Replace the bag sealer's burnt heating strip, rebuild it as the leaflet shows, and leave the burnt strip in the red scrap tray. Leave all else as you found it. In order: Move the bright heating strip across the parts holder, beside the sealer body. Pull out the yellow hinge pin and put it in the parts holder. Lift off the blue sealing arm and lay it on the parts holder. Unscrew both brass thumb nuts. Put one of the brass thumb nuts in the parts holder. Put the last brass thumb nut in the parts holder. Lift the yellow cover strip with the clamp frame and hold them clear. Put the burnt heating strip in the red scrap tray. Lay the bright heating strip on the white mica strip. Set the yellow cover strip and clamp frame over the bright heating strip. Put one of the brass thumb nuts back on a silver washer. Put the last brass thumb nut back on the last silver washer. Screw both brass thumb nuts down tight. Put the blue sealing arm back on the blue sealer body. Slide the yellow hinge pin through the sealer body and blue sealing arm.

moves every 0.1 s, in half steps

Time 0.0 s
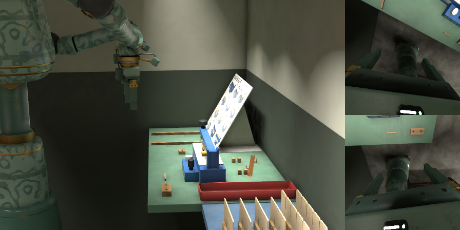C512 R469583672501600500523500403110e453499607 L458580752501600500523499403110e387539746

hold
Le499500511
Le499500525
Le498500534
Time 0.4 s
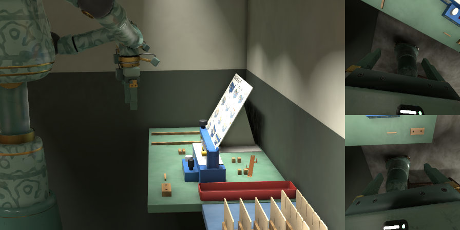C512 R469583672501600500523500403110e453499607 L459580752501600500523500403110e387539749

L499498501
hold
hold
R499498499
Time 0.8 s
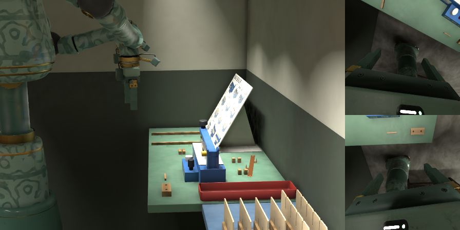C512 R469584672501600500523500403110e453499607 L458580752501600500523499403110e387539752

B501500500
B503499499
B506497497
B510496496
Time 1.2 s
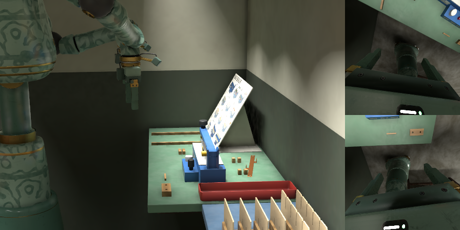C512 R471583671501600500522500403110e454499607 L460580751501600499523499403110e389539751

B513496495
B515495493
B517493492
B520492491
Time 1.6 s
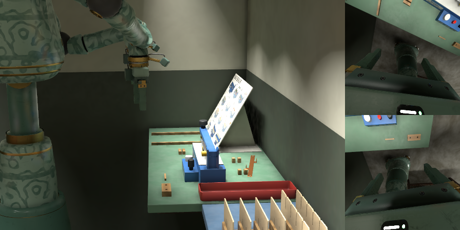C512 R478583668501600500520500402110e459499604 L469580748501600499521499402110e397539750

B523492490
B524491490
B526490489
B527490488
